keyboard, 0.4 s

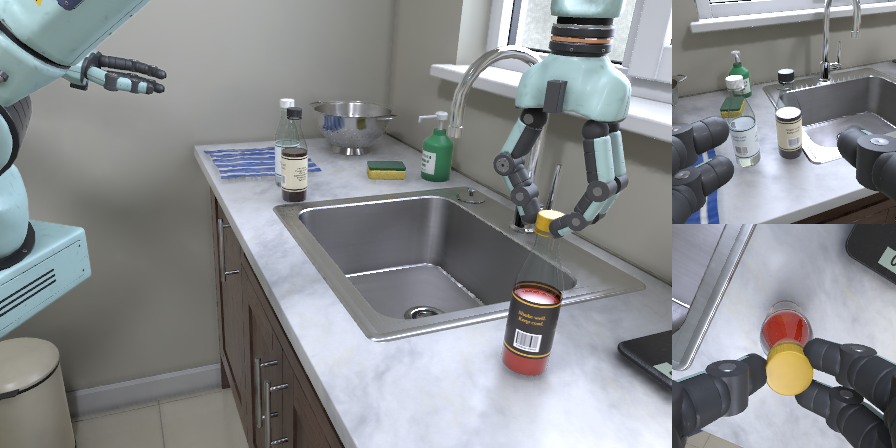R 253 226 591, 1 100 0, 72 -1 -69, 19, tips 0 -21 175, 15 22 177, -15 19 176. L -380 185 1164, 97 22 6, 6 0 -100, 73, tips 0 49 177, 15 -47 178, -15 -48 178. Camera 1335, 1 39 92, 100 -3 0

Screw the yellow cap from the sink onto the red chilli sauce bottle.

R> d2 f2 w1 e38 x15
